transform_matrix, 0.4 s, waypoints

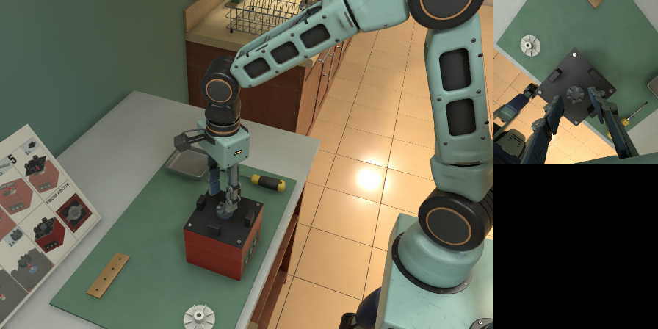R 468 10 212, 0 0 -100, 86 -51 0, 51. Base. Camera 223 575 855, 24 -70 -67, -93 -36 5
matrix: 0.511 0.860 -0.005 0.468 0.860 -0.511 0.002 0.010 -0.001 -0.005 -1.000 0.212; gripper: 0.051
base: 0.000 0.000 0.000

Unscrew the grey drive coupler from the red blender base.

matrix: 0.508 0.861 0.001 0.468 0.861 -0.508 0.002 0.010 0.002 0.000 -1.000 0.202; gripper: 0.048
